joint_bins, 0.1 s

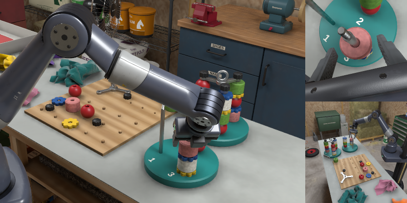R joints 32 49 64 38 77 -111, 585 -169 137, 24 55 -80, 92 -39 0, 71. Torso joints 521. Base. Camera 49 -909 719, 43 78 -45, 88 -47 4

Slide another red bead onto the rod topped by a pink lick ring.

131 123 124 126 137 131 156 128 128 128 128
